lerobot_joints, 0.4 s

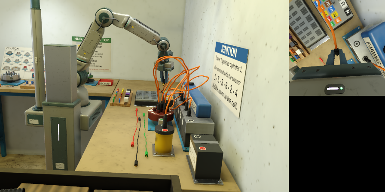R joints 97 21 17 98 6 55 -62, 162 -511 193, 21 -9 -97, -39 -92 0, 15. Torso joints 501. Base. Camera -1422 -523 512, 96 8 -26, 9 -99 4
{"j1.pos": 96.9, "j2.pos": 21.3, "j3.pos": 17.0, "j4.pos": 97.8, "j5.pos": 6.4, "j6.pos": 55.1, "j7.pos": -61.8, "grip.pos": 13, "t1.pos": 500.9, "forward.pos": 0.0, "left.pos": 0.0, "turn_left.pos": 0.0}

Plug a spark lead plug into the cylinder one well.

{"j1.pos": 105.4, "j2.pos": 16.6, "j3.pos": 18.5, "j4.pos": 105.4, "j5.pos": 21.8, "j6.pos": 45.3, "j7.pos": -66.9, "grip.pos": 0, "t1.pos": 500.9, "forward.pos": -0.1, "left.pos": 0.0, "turn_left.pos": 0.0}
